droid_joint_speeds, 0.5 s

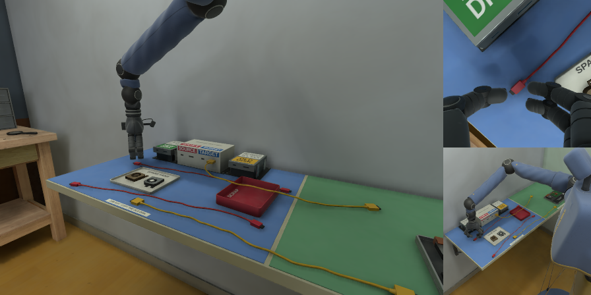R joints 92 24 -117 86 -63 2 -47, 838 -128 35, 2 0 -100, -95 -32 -2, 29, tips 0 -27 158, 15 25 160, -15 25 160. Torso joints 831. Base. Camera -88 -477 332, 97 -2 -26, -1 -100 2

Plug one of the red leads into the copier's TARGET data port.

[-0.05, 0.08, 0.10, 0.03, -0.11, -0.04, 0.79, 0.82, 0.000, 0.006, 0.002, 0.000, -0.001, 0.001, 0.000, 0.000, 0.001, -0.004, 0.000, 0.000, 0.000]
